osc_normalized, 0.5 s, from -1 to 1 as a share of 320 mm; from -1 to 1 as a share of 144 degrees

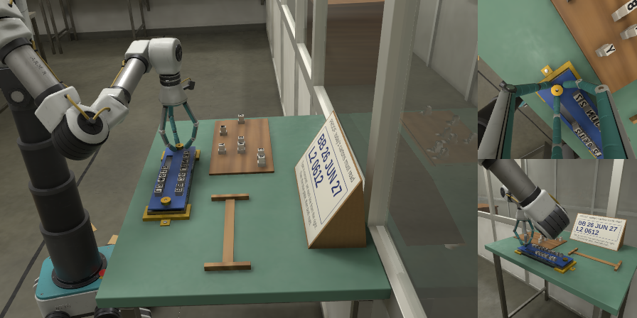R 422 -102 45, 0 -1 -100, 19 -98 1, 29, tips 0 -21 199, 18 10 199, -18 10 199. Base. Camera 382 -1311 680, 16 85 -50, 98 -21 -5

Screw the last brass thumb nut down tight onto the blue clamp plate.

[0.001, 0.000, 0.000, 0.000, 0.001, 0.327, 0.65, 0.000, 0.000, 0.000, 0.002, 0.004, 0.000, 0.000, 0.000, 0.000, 0.000, 0.000, 0.000]
